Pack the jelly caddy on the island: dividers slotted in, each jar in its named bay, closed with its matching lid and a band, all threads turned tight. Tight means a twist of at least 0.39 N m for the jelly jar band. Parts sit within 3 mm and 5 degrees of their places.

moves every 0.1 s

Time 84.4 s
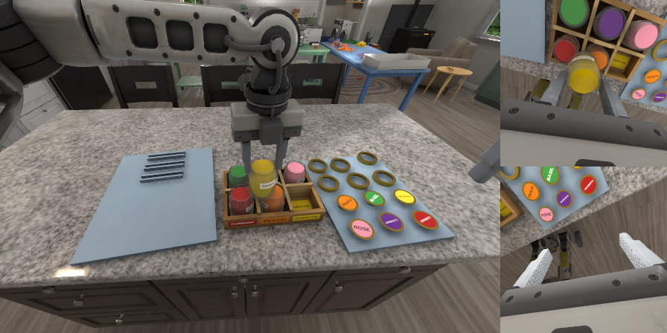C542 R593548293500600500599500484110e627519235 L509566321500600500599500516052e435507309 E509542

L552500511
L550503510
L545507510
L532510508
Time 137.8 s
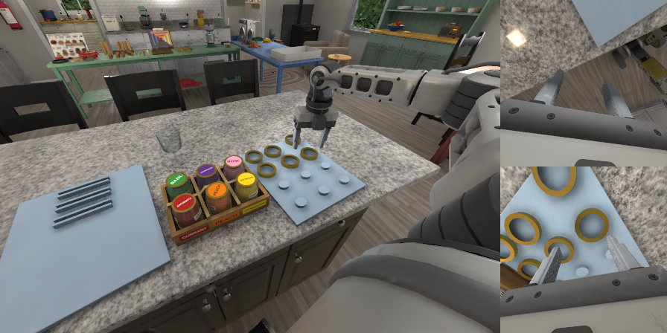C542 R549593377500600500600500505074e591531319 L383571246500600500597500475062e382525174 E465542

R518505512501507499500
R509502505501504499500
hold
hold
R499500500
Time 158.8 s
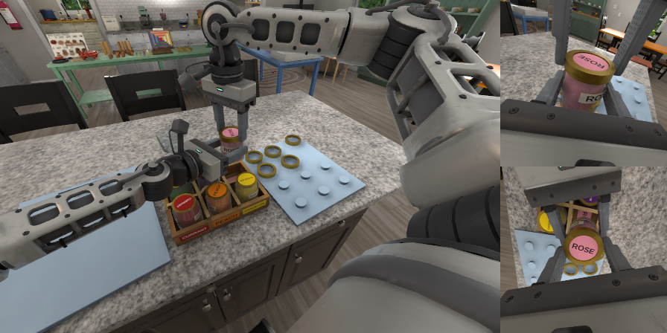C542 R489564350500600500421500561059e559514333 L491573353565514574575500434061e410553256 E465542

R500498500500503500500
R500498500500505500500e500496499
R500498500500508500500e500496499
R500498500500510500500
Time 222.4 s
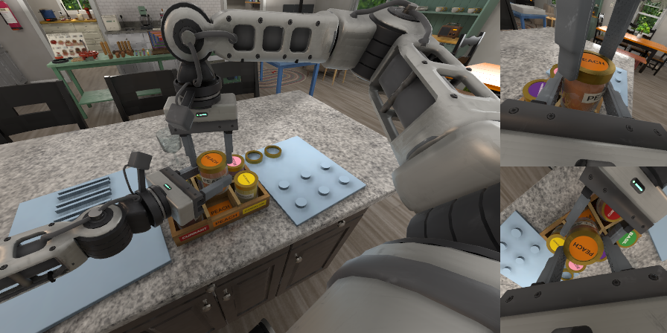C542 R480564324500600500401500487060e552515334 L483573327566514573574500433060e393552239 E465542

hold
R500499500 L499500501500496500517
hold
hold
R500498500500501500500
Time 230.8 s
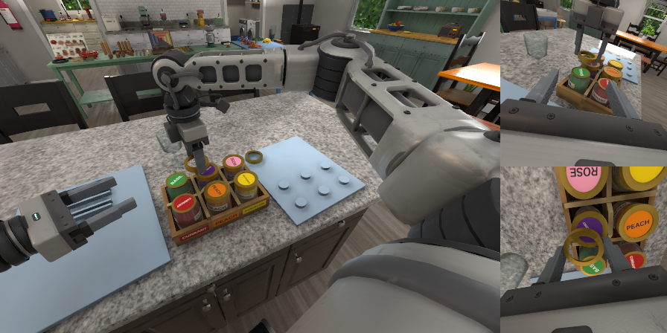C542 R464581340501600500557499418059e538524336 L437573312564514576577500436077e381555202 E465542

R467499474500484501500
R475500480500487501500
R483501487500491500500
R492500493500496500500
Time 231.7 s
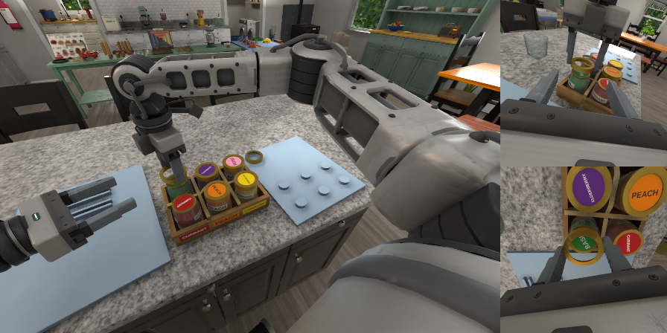C542 R454581332500600500571500429059e526524334 L437573313564514576577500436077e381555202 E465542

R501508501
R501510501e499500500
R500510501e500501500
R499508500
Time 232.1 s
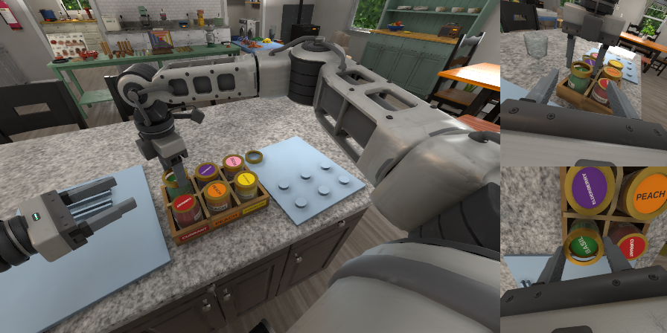C542 R454584333500600500571500429059e526525334 L437573313564514576577500436077e381555202 E465542

R500507500
R500505500
R500505500
hold
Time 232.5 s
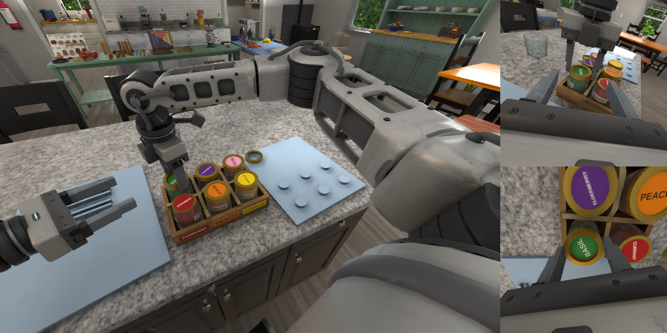C542 R454586333500600500570500429059e526526334 L437573313564514576577500436077e381555202 E465542

hold
R500504500500506500500
R500504500500515500500
R500504500500529500500
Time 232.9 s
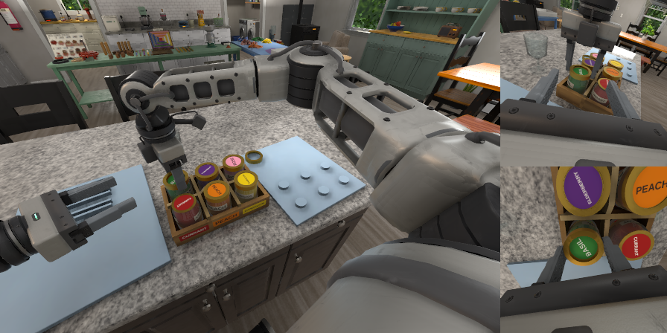C542 R454587333500600500559500419059e526526334 L437573313564514576577500436077e381555203 E465542

R500504500500541500500
R500504500500547500500
R500504500500549500500
R500504500501551500500
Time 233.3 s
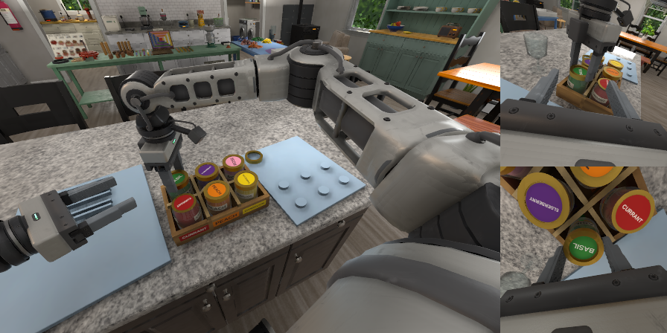C542 R454587333500600500494500400059e526526334 L437573313564514576577500436077e381555203 E465542

R500504500501551500500
R500504500500551500500e501497500
R500504500500551500500e501497500
R500504500501550500500e499496499
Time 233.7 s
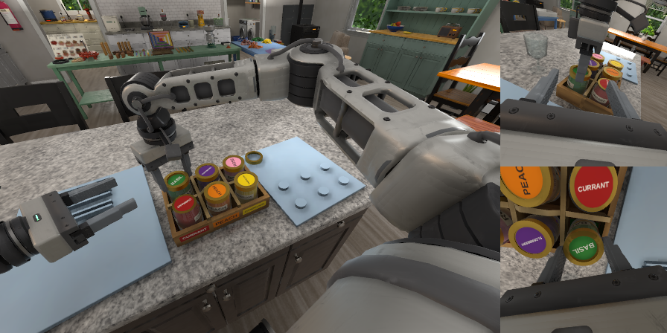C542 R454587333500600500427500431059e526525334 L437573313564514576577500436077e382555203 E465542

R500504500500550500500
R500505500500551500500
R501505500500551499500
R501505500500551499500
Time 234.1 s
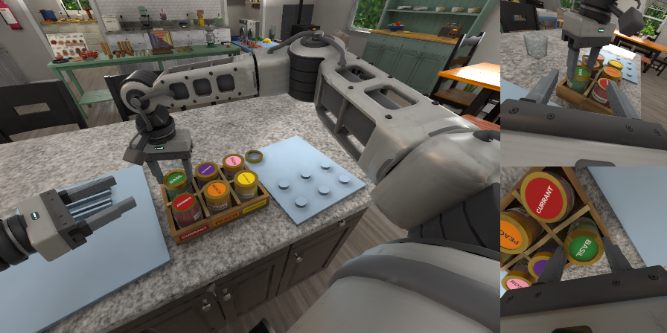C542 R454586333500600500400500498059e526523334 L437572313564514576577500436077e381555203 E465542

R501505500500551500500
R501505500500551500500
R501505500499550500500
R501505500499549500500
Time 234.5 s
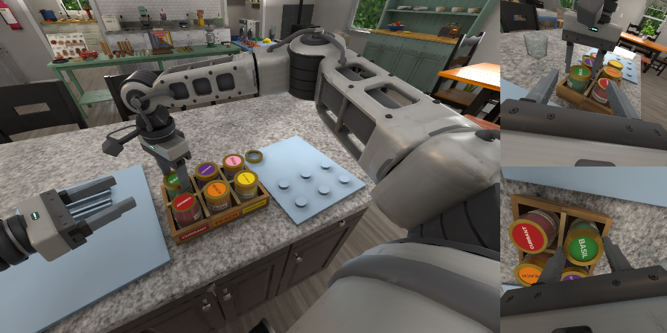C542 R454587333500600500425499566059e526522334 L437572313564514576577500436077e381555203 E465542

R501505500499546500500
R501505500500535500500
R501505500500522500500e499498500
R501505500500511500500e500498500
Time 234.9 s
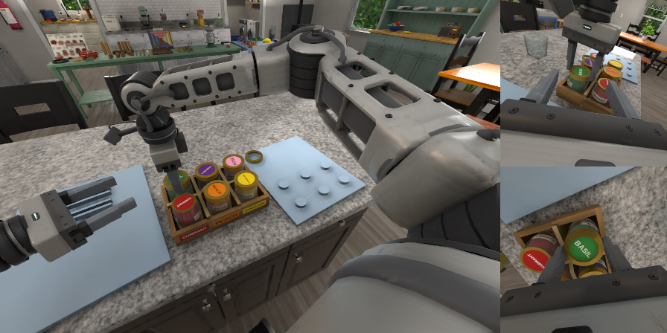C542 R454587333500600501461499592059e526521333 L437573313564514576577500436077e381555203 E465542

Re499499500
hold
hold
R501499500
R501492500499498500500
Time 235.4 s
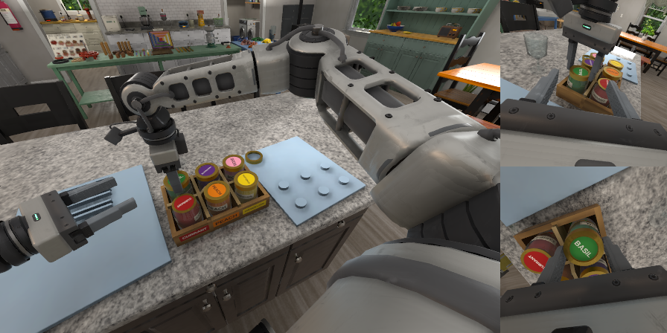C542 R454587333500600500462499593059e526521333 L437573313564514576577500436077e382555202 E465542

R500482500500493500500
R499473500500488500500
R500470500500485500500
R500468500500483500500
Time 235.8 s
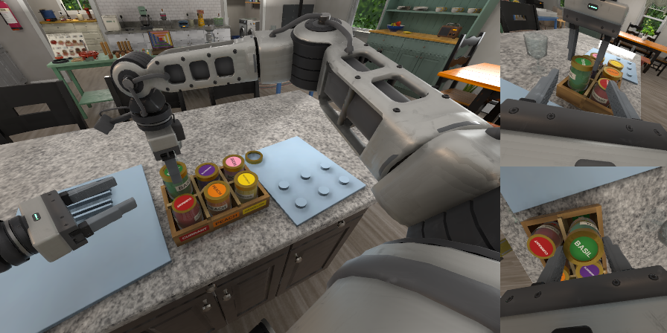C542 R454578333500600500448500585059e526517333 L437573312564514576577500436077e382555202 E465542

R500469500500482500500
R500470499500483500500
R500477499500487500500
R500483500501490500500
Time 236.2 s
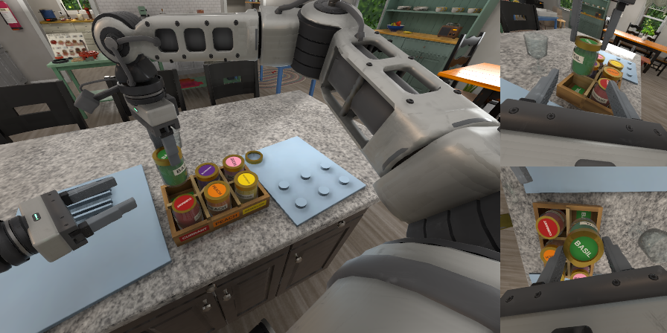C542 R454566332500600500429500570059e526513332 L437573312564514576577500436077e382555202 E465542

R500491500500488500500
R499496500500482500500
R500500500500470500500
R500500500500459500500
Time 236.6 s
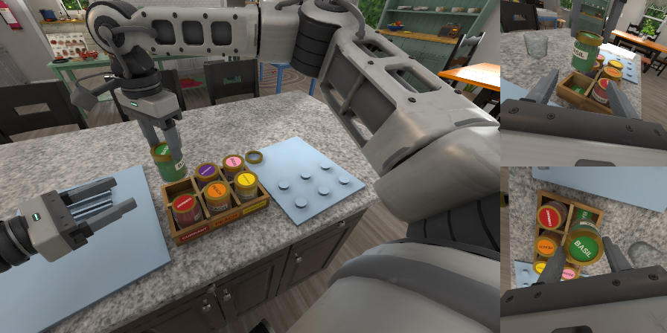C542 R454564332500600500411500546059e526513332 L437573312564514576577500436077e382555202 E465542

R501499500500453500500
R500499500500450500500
R500499500500449500500
R500499500500449500500
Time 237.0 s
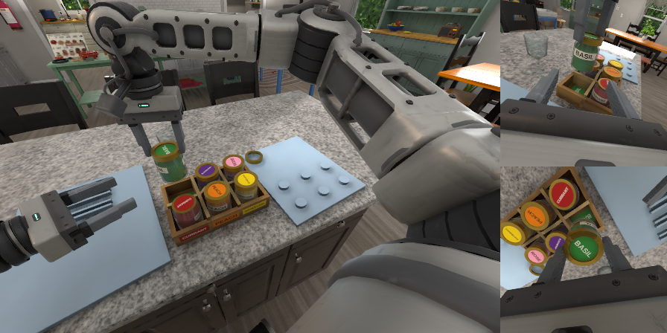C542 R454564333500600500403500475059e526515332 L437573312564514576577500436077e382555202 E465542

R500499500500449500500
R500499499500449500500
R500498500500449500500
R500499500500449500500e501501500
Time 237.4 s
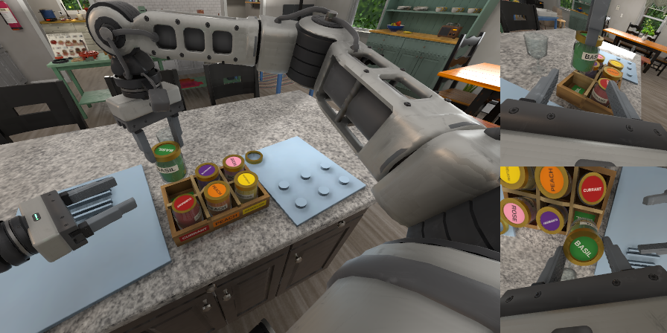C542 R454564332500600500439500421059e526517333 L437573312564514576577500436077e382555202 E465542

R500499500500449500500
R500498499500448500500 L501500500500500500497
R500498499499448500500 L504500504
R500499500500449500500 L508500510
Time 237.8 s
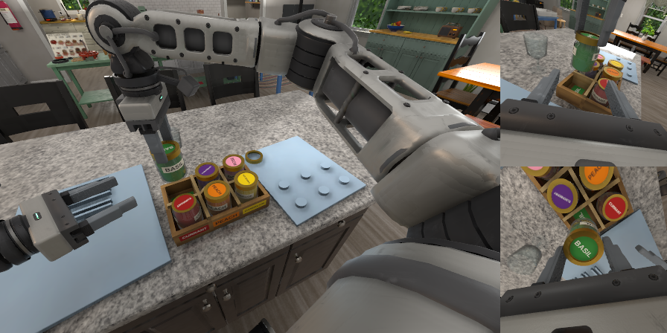C542 R454564332500600500521500402059e526518333 L438573313564514576577500436074e382555203 E465542

R500499501500449500500 L514500518
R501499500500449500500 L520500524
R500499499500449500500 L524500528
R500499500500449500500 L524500529
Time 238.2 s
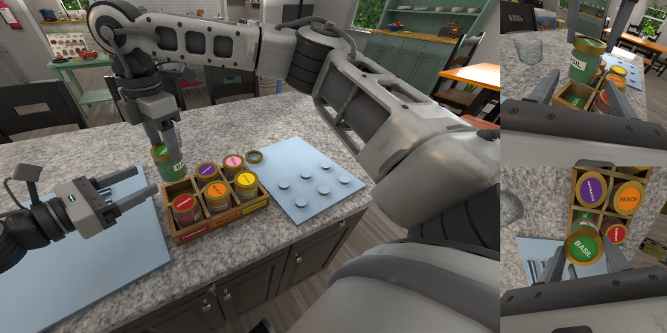C542 R454564332500600500583500444059e526520333 L446573323564514576577499436074e384556215 E465542

R500499500500450500500 L523500528
R500499500500453500500 L522500526
R500498499500464500500e501499500 L517499520
R500498499500477500500 L511499513
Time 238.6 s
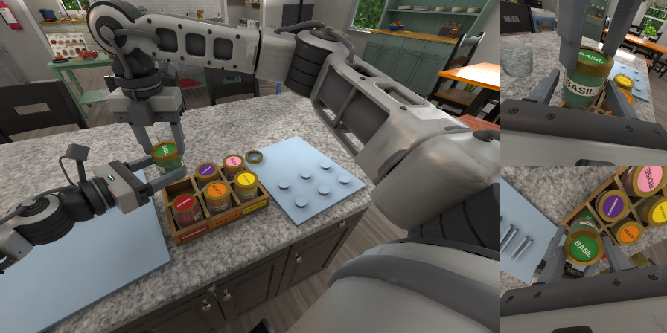C542 R454564332500600500600500502059e526521333 L455573333564514576576500436074e388555228 E465542

R500498500500489500500 L505500506
hold
R500499500
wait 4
L500499499
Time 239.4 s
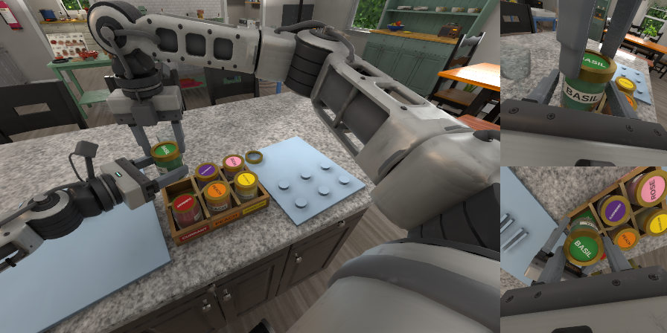C542 R454564333500600500599500517059e526521333 L457573335564514576577500436074e389556230 E465542

hold
hold
hold
L500500500500500500480
hold
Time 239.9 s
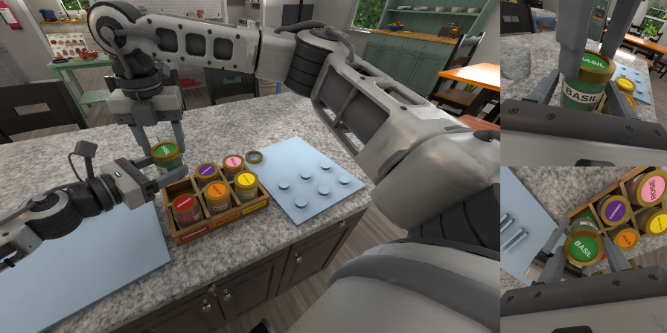C542 R454564333500600500599500517059e526521333 L457573335564514576577499436063e389555230 E465542

hold
hold
R500499500500504500500
R500499500500511500500 L500500500500500500493
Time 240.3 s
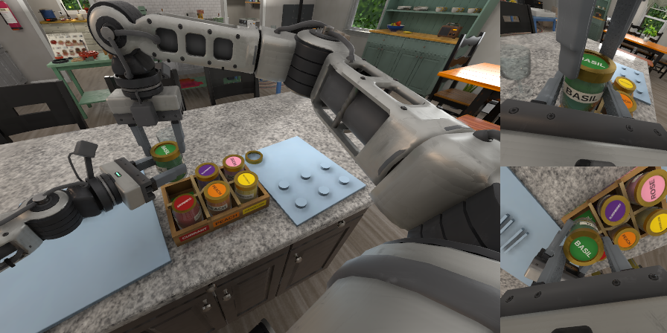C542 R454564333500600500599500515059e526521333 L457573335564514576577499436060e389555230 E465542

R500499500500524500500 L500500500500500500504
R500499500500538500500
R500499499500547500500
R500499499500551500500
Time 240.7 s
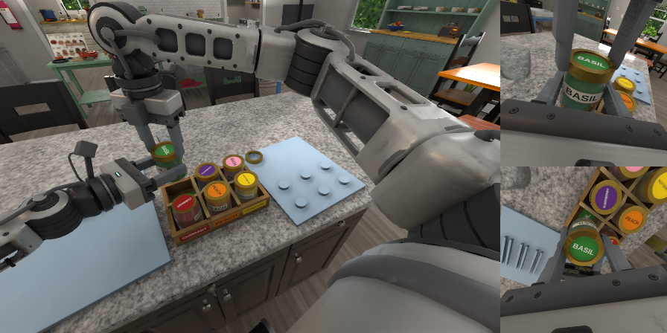C542 R454564333500600500594500465059e526521333 L457573335564514576577499436060e389556230 E465542

R500499500500552500500
R500499500500553500500e501494499
R500499500500553500500
R500498500501553500500
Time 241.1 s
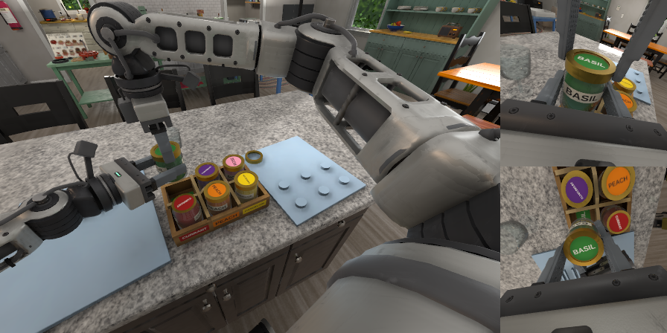C542 R454564332500600500550500413059e526519333 L457573335564514576577499436061e389556230 E465542

R500499500501553500500
R500499500500553500500
R500499500501553500500
R500499500501553500500
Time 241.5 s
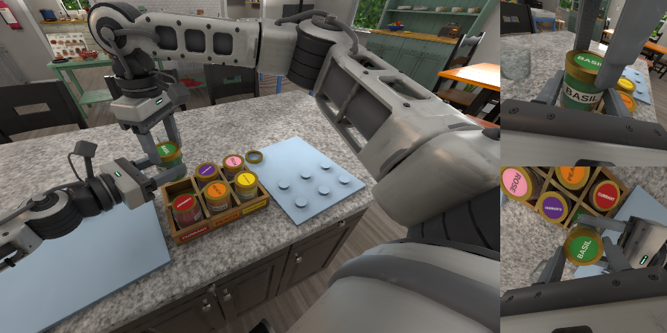C542 R454564332500600500465500407059e526518333 L457573335564513576577500436061e389556230 E465542

R500499500501552500500e502494499
R500499500501551500500
R500499500501545500500
R500499500501534500500
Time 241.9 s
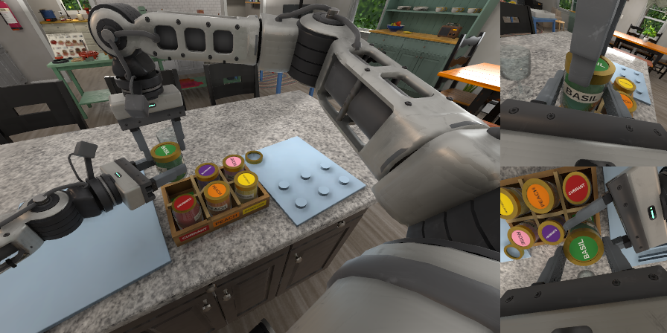C542 R454565332500600500411500454059e526516332 L457573335564513576577500436061e389556230 E465542

R500499500501524500500
R501499500500518499500
R500499500500515499500
R500498500500514499500
